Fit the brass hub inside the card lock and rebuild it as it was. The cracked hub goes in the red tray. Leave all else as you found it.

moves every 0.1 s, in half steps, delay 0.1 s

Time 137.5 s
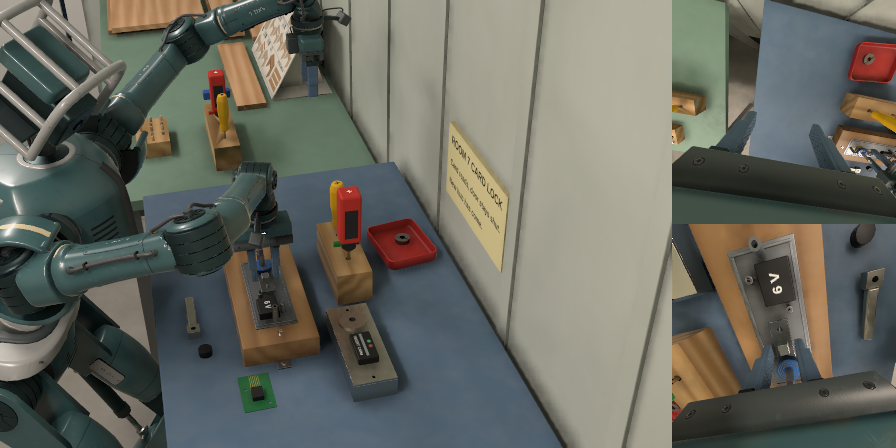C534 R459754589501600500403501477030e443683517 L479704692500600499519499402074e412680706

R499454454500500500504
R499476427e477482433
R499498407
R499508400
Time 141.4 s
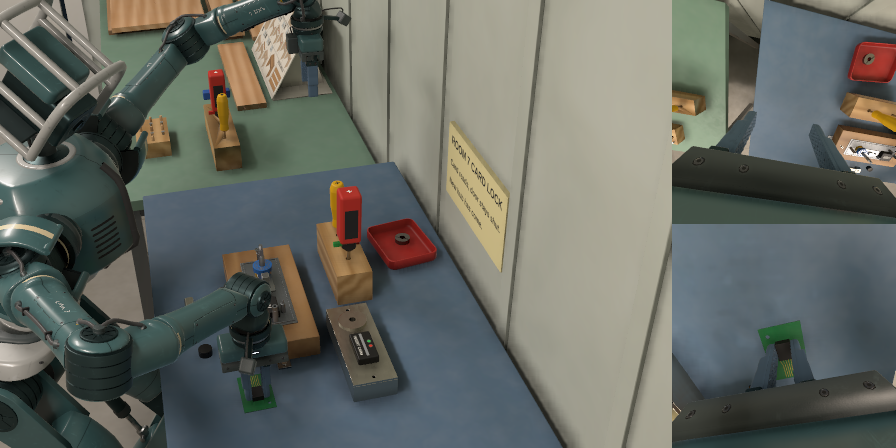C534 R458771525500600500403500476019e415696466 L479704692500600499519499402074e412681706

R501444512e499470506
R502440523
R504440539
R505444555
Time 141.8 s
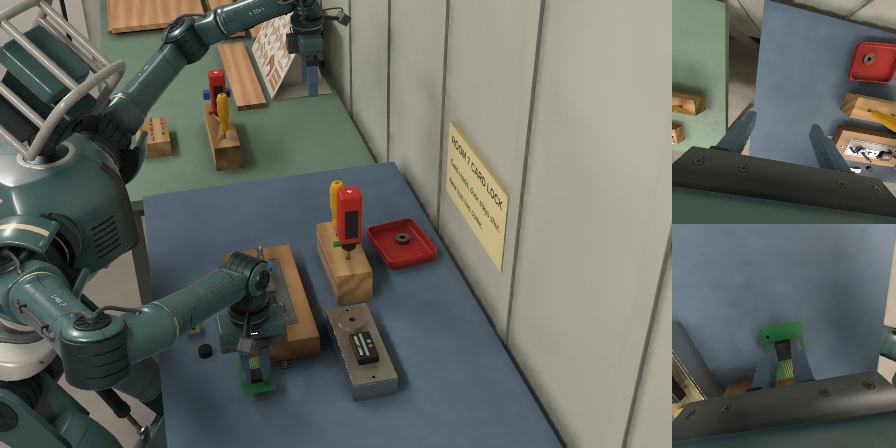C534 R458760527500600500403500476019e415691467 L479704692500600499519499402074e412680706

R505450565
R506456570
R506466574e539472551
R508478576502502499500e539474558
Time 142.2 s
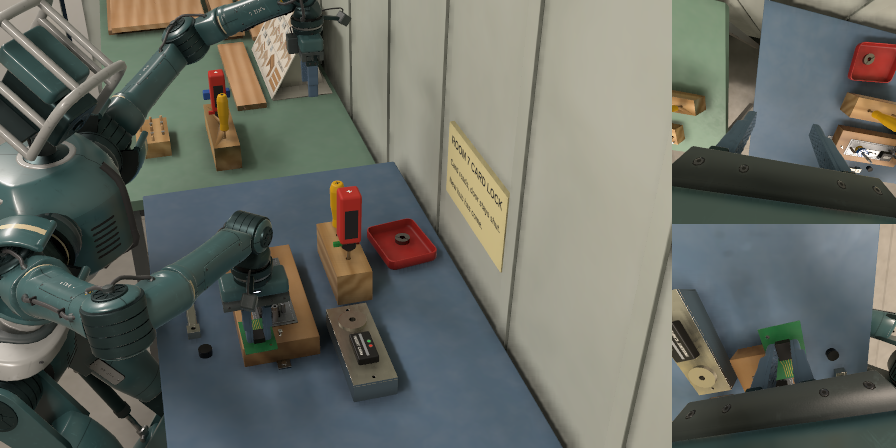C534 R459750539500600500403500476019e423685476 L479704692500600499519499402074e412680706

R507490579
R508498580
R507500581
R507500579
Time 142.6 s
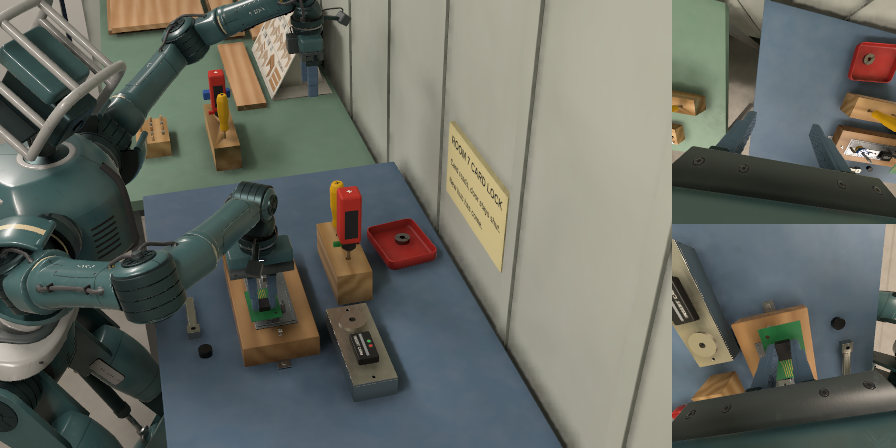C534 R461746558501600500403501477019e431681489 L479704692500600499519499402074e412681706

R507500564
R504500546
R502500523
R500500507
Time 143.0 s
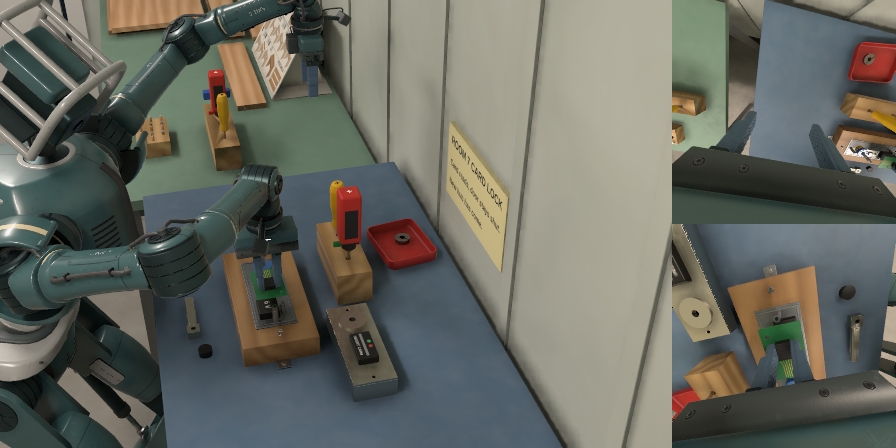C534 R462746572501600500403501477019e437681501 L479704692500600499519499402074e412680706

hold
hold
hold
R502512499500502500500
R500524497
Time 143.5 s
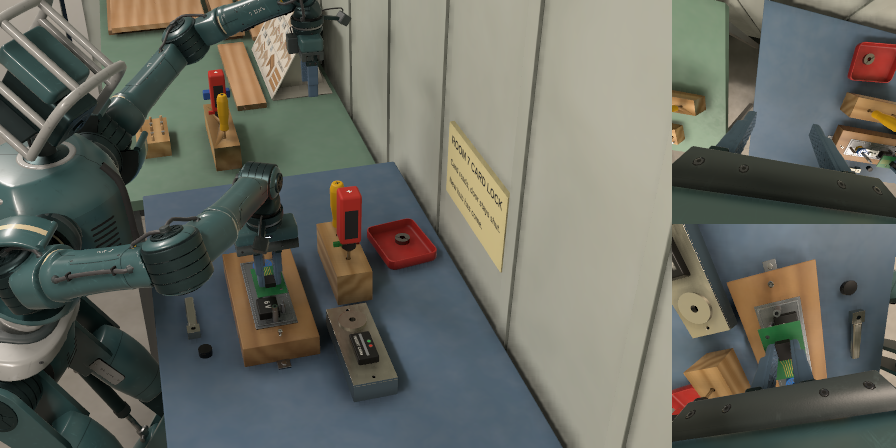C534 R462746573501600500403501477019e438681502 L479704692500600499519499402074e412681706

R499528498
R500524500e502504503
R500522500
R500520500
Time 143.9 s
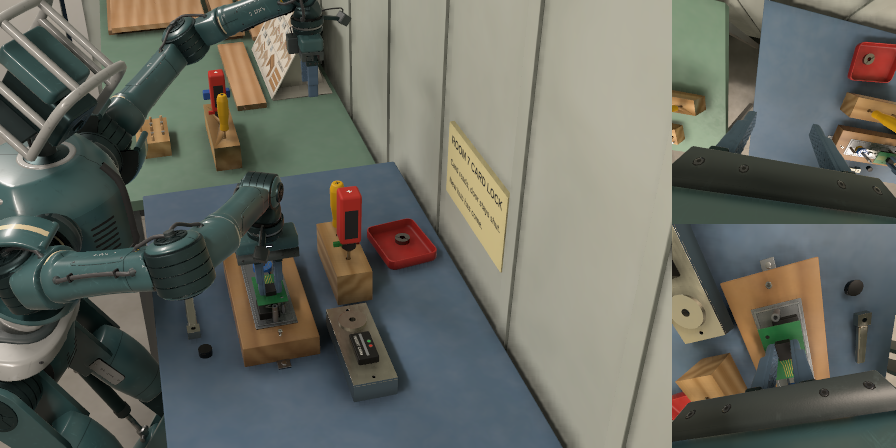C534 R462751572501600500403501478019e438683502 L479704692500600499519499402074e412681706

R500512500
hold
R500504500
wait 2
R500502500
R500500500500500500515
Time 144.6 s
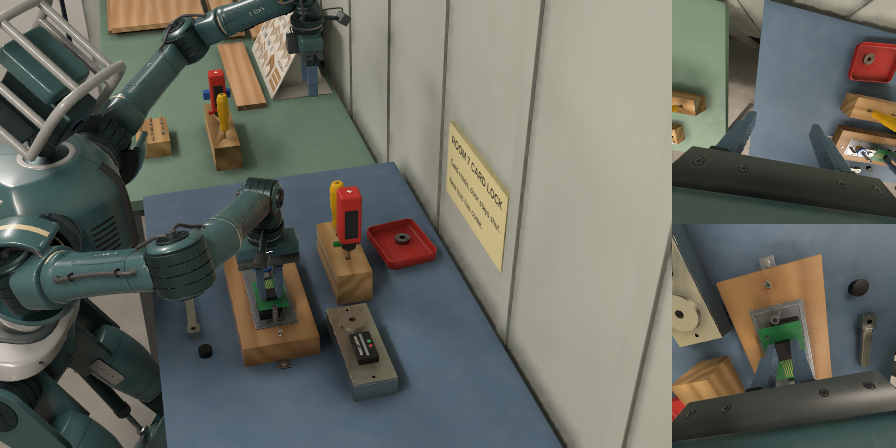C534 R462754572501600500403501478019e439683502 L479704692500600499519499402074e412681706

hold
hold
hold
R500496500
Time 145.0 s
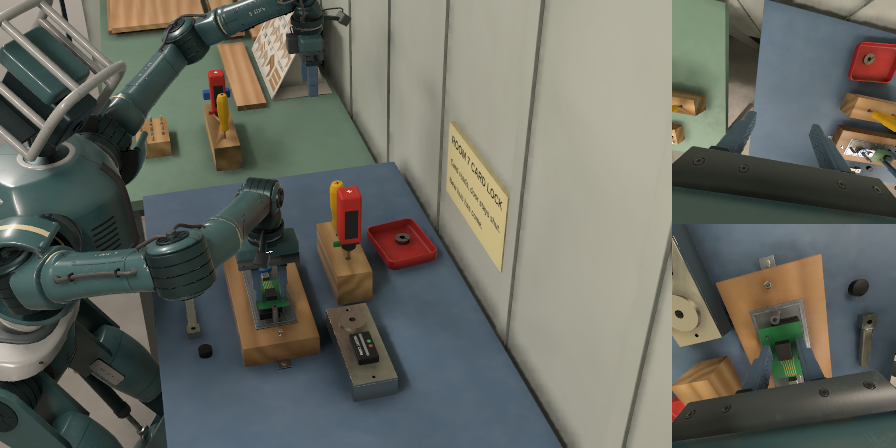C534 R462754572501600500403501478034e439683502 L479704692500600499519499402074e412681706

R500478500
R505458496500500500540
R528454485500500500540
R554464469498500501540
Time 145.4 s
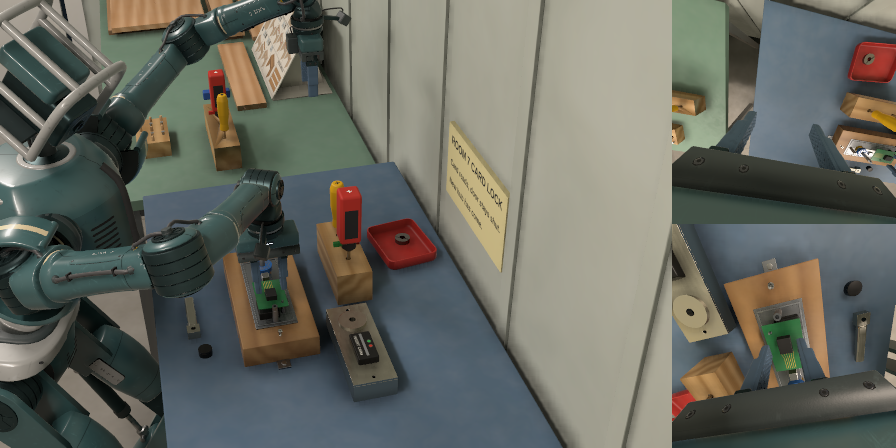C534 R463748572501600500403501478040e438682502 L479704692500600499519499402074e412681706

R575484456500500503540
R585502451501500502540
R592510446500500500533
R594510445e509514509
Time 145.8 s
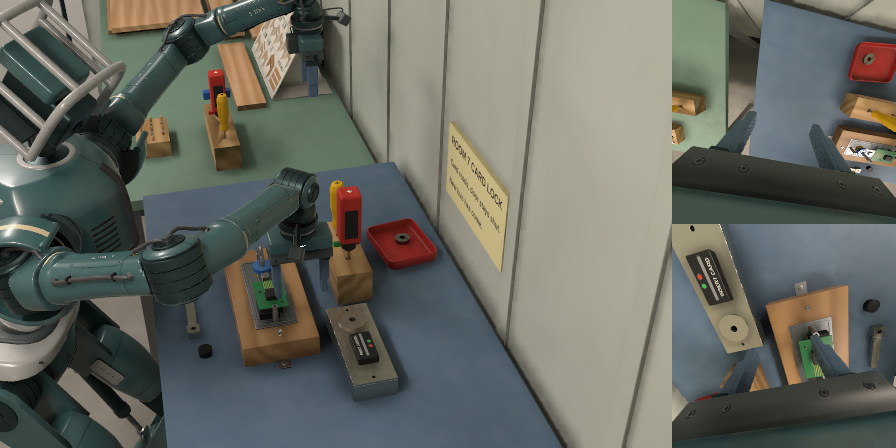C534 R480745562500600501402500478076e438683500 L479704692500600499519499402074e412681706

R590510447
R585510451
R568508461
R549506472
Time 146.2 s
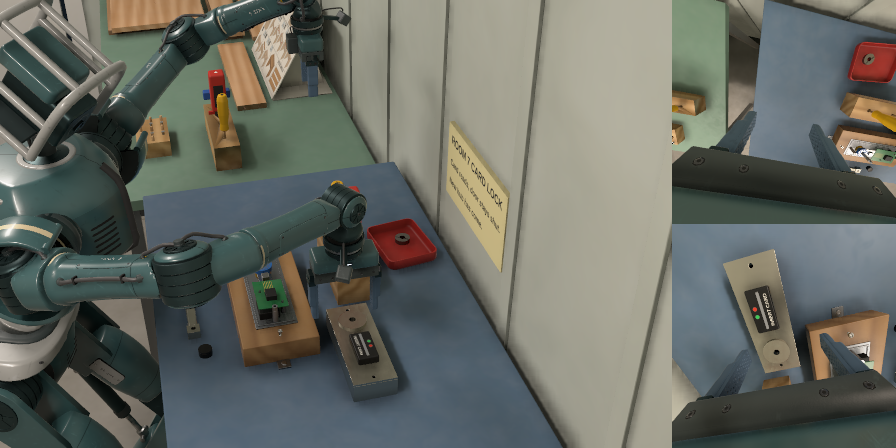C534 R498747551499600500402499478095e440688502 L479704692500600499519499402074e412681706

R525502487
hold
hold
hold
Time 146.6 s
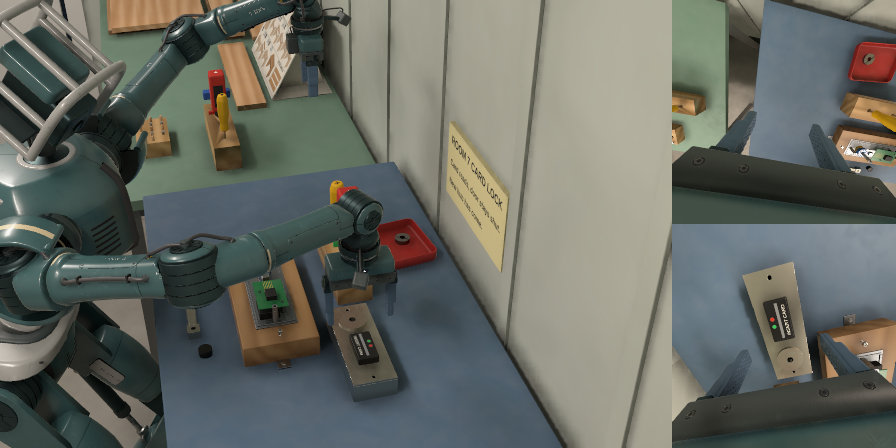C534 R503748548500600500403500478095e442690505 L479704692500600499519499402074e412681706

hold
R501520502500498500500
R503542500
R500558500
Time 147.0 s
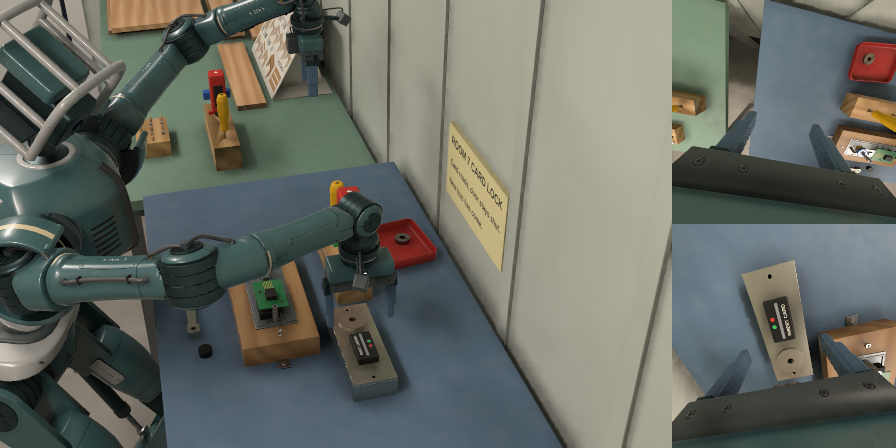C534 R503749548500600500403500477095e442690505 L479704692500600499519499402074e412681706

R500560500
R500556500
R500550500
R500540500
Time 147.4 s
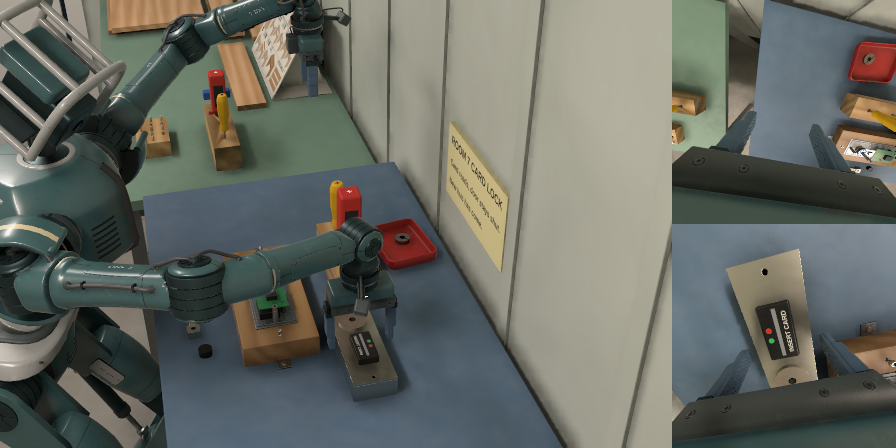C534 R503763548500600500403500477095e443696505 L479704692500600499519499402074e412681706

R500530500
R500514500
R500506500
hold
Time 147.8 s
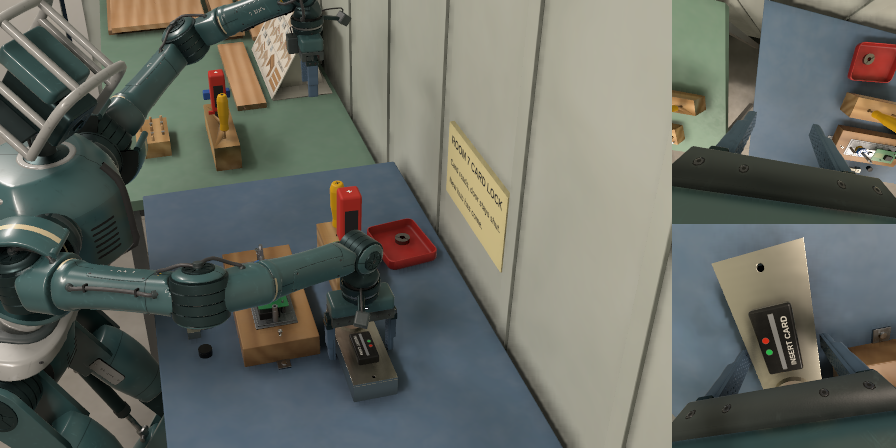C534 R503768548500600500403500477095e443699505 L479704692500600499519499402074e412681706

R500500500500500500460
R500498500500500500460
R500498500500500500460
R500500500500500500460
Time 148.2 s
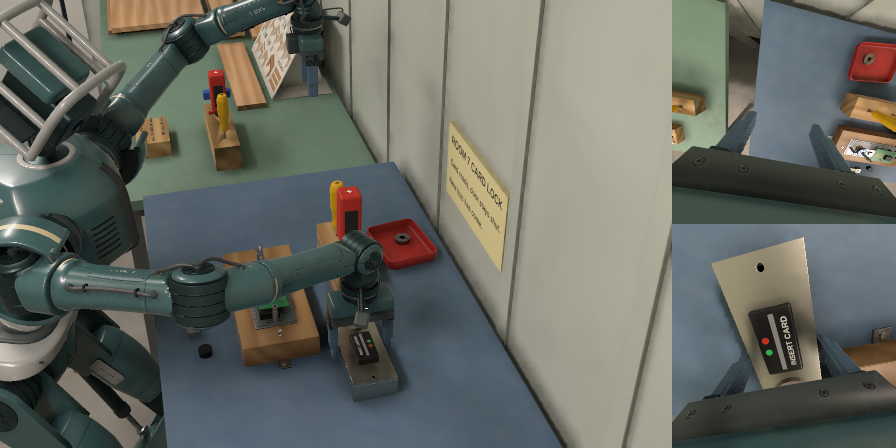C534 R503768548500600500403500477085e443699505 L479704692500600499519499402074e412681706

R500500500500500500460
R500500500500500500490
R500500500500500500490
R500500500500500500490
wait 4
R500480500
R497458502
R488438511
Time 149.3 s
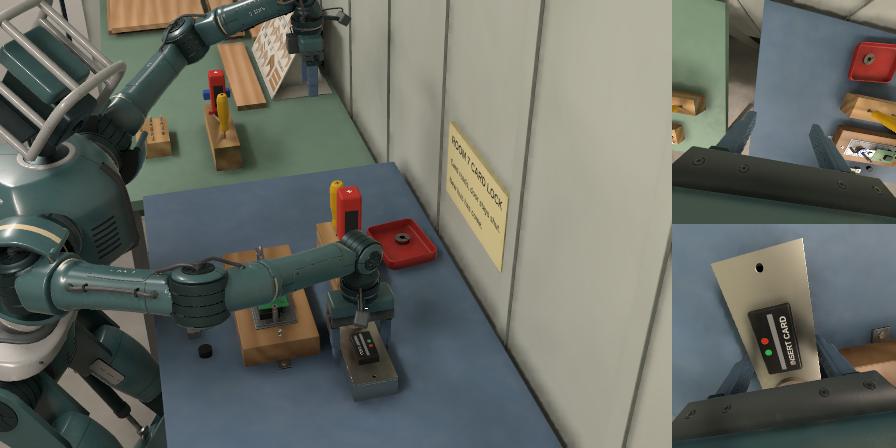C534 R503767548499600499403499477078e443699505 L479705692500600499519499402074e412681706

R477430519
R465432530
R455440537e489458495
R449446542e489458498
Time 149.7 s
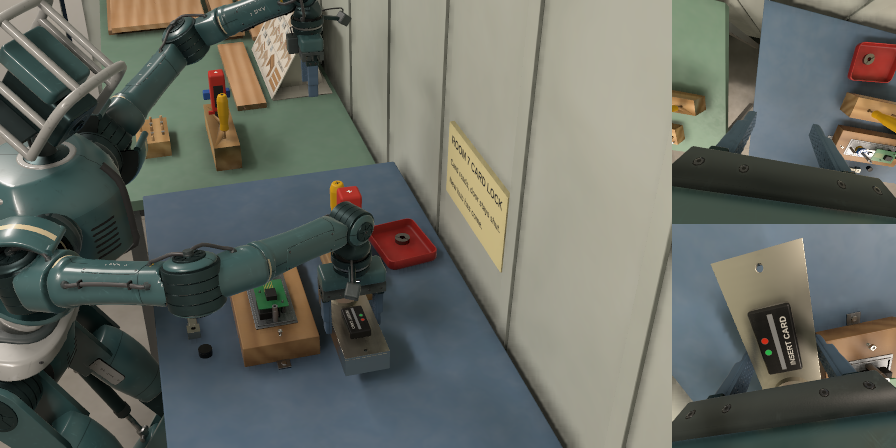C534 R499754552500600500403500477078e442692503 L479704692500600499519499402074e412681706

R447448543
R444452545
R443456548
R442462546
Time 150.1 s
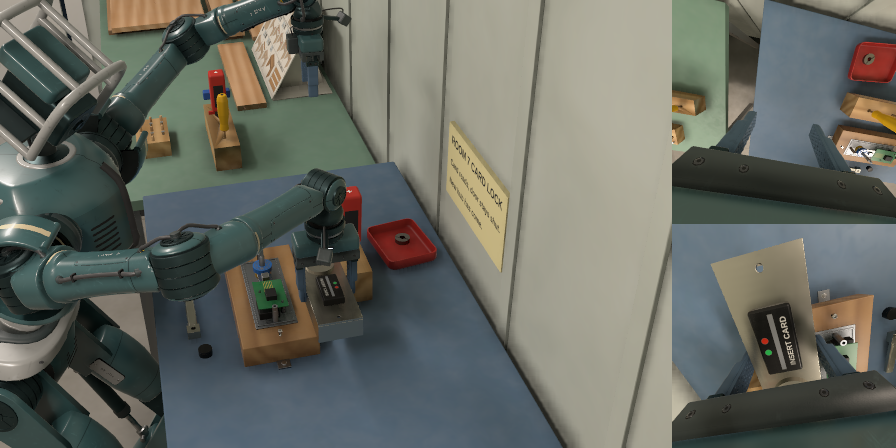C534 R489744560500600500403500477078e440684503 L479705692500600499519499402074e412680706

R441464548
R441470548
R439478552
R437488553
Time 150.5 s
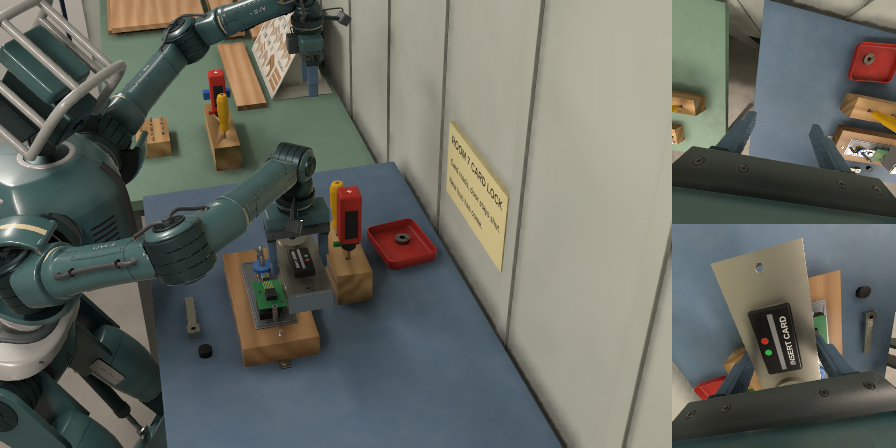C534 R475736572500600500403500477078e438678506 L479704692500600499519499402074e412680706

R439494552500502500500e499480526
R449496542e498482524
R462498530e498488518
R482498516
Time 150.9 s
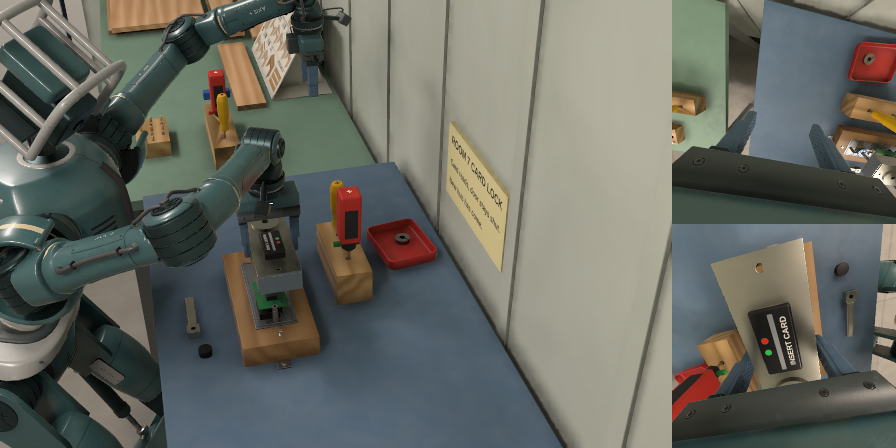C534 R463735582500600500402500478078e438675511 L479704692500600499519499402074e412680706

hold
R500498500
hold
hold
hold
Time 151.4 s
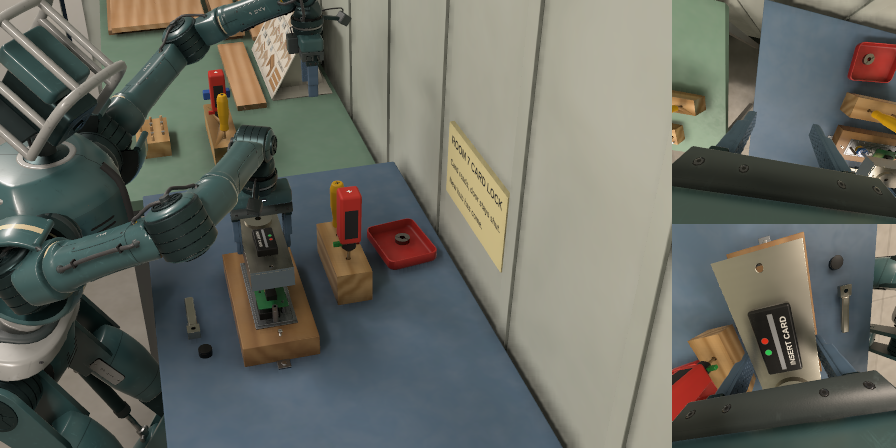C534 R460735585500600500402500478078e438674513 L479704692500600499519499402074e412680706

R502510499
R503524500
R502538499
R500546500502498499500
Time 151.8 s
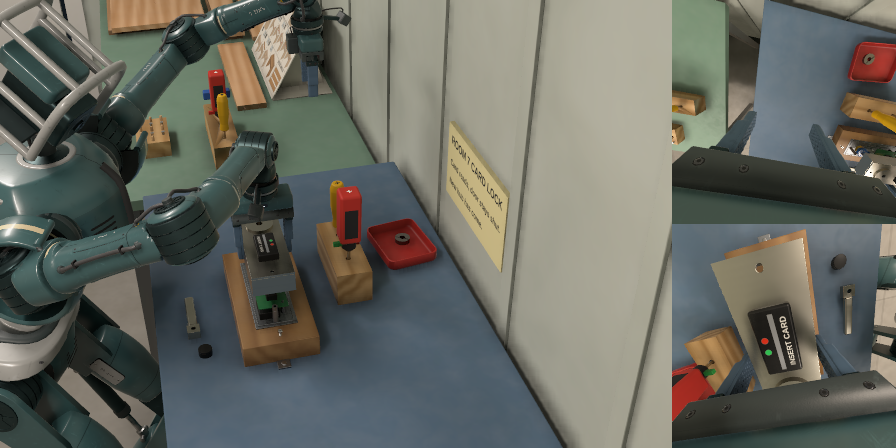C534 R460739584500600500402500478078e439675513 L479704692500600499519499402074e412680706

R500542500
R500534500
R500526500
R498524501
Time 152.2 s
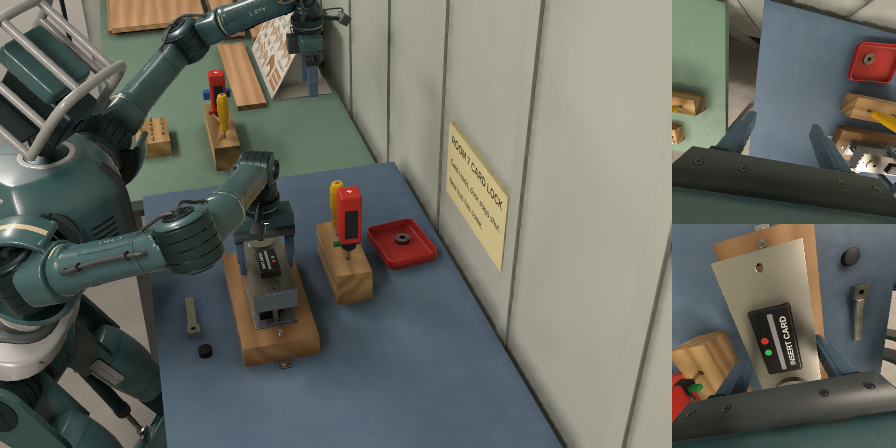C534 R460748584501600501403501477078e441680512 L479704692500600499519499402074e412680706

R498524501
R500520500
R500510500
hold
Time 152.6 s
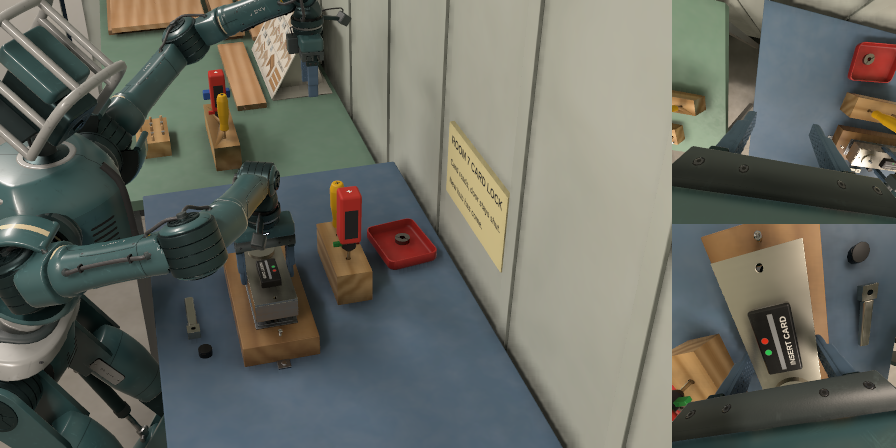C534 R460753584501600501403501477078e442682513 L479704692500600499519499402074e412680706

hold
R500504500
R498510501
R498516501
R500516500
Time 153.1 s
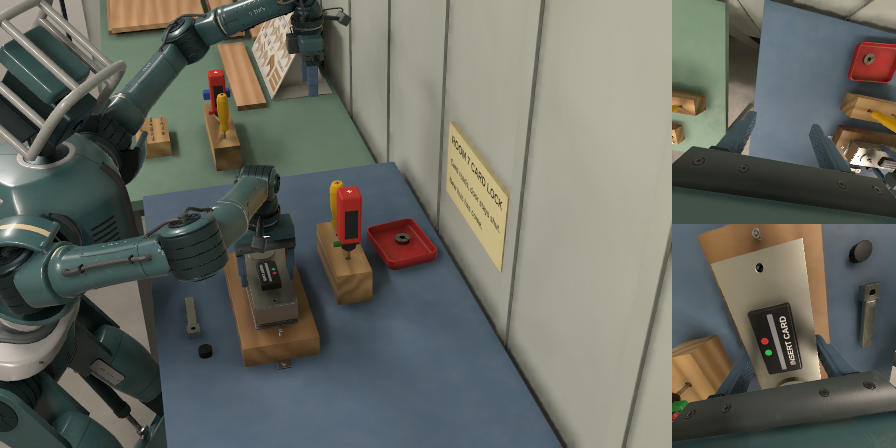C534 R460754585500600501403501477078e442683513 L479704692500600499519499402074e412680706

R500510500
hold
hold
R500500500
R500500500500500500518
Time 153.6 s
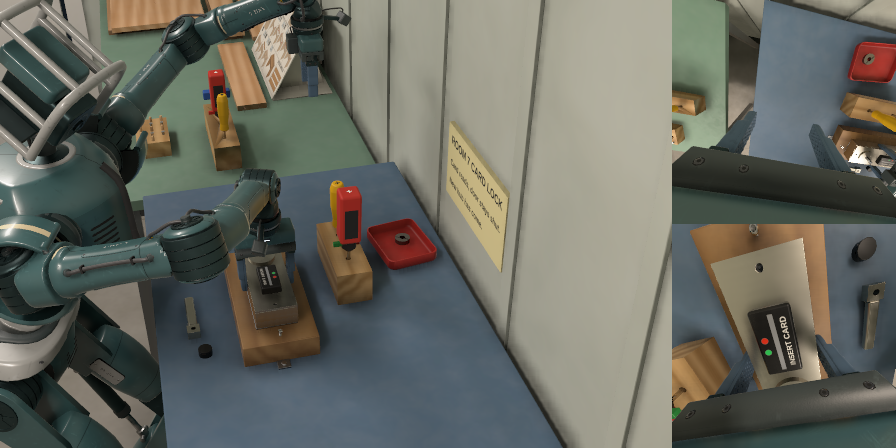C534 R460756585500600500403500477078e442684513 L479704692500600499519499402074e412680706

hold
hold
hold
hold
